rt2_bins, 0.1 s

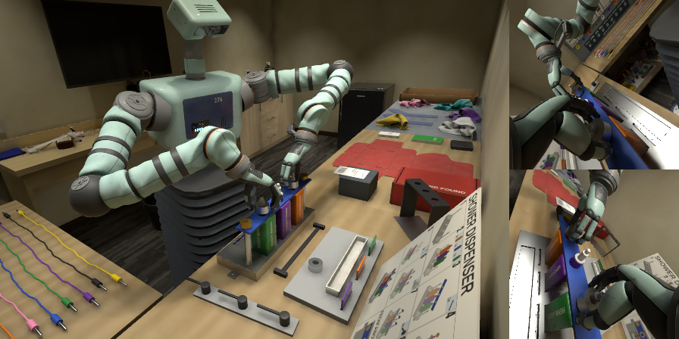R 444 -86 161, 0 0 -100, 58 82 0, 42, tips 12 12 105, 21 67 106, 5 66 106. L 404 69 162, 0 0 -100, -20 98 0, 42, tips 14 -11 105, 21 -66 106, 5 -66 105. Base. Camera 943 -502 544, -72 57 -40, 64 76 -6

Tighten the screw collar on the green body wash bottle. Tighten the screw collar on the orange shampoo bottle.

0 128 128 128 128 128 163 123 128 128 128 128 128 128 128 128 128 128 128 128 128 128 162 124 128 127 128 128 128 128 128 128 128 128 128 128
